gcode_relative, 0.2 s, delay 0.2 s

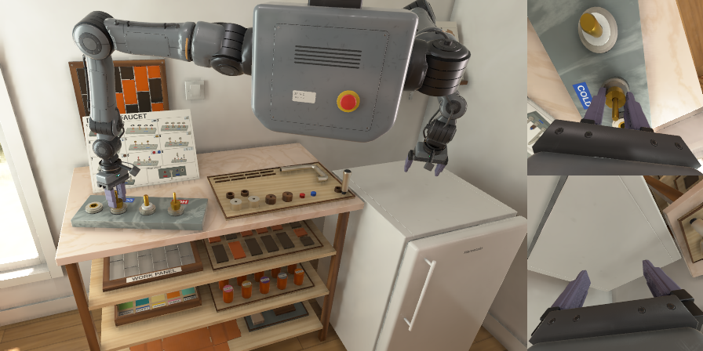R 389 -359 188, 47 0 -88, 0 100 0, 94. L 51 665 71, -1 0 -100, -98 20 1, 34. Base. Camera -861 -42 766, 86 18 -48, 23 -97 4

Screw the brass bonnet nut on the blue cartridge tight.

T2 G91 G1 X0.0 Y0.0 Z0.0 A0.0 B0.0 C-23.8 S24.2
